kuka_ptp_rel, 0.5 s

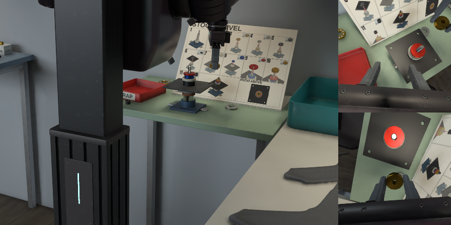R joints 118 18 -128 92 -60 25 -131, 521 -102 161, 0 0 -100, 92 38 0, 35. L joints 107 44 -113 123 -50 -17 -51, 483 65 171, 43 -31 -85, -59 -81 0, 60. Torso joints 734. Base. Camera -1122 -642 560, 87 37 -32, 40 -92 3

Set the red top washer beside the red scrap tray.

R: PTP_REL {A1 -11.83, A2 11.18, A3 2.36, A4 -8.31, A5 -2.68, A6 -8.53, A7 3.10}
R: GRIP(24.0)
L: PTP_REL {A1 -4.74, A2 -17.28, A3 1.75, A4 -10.41, A5 -0.10, A6 -3.02, A7 7.09}
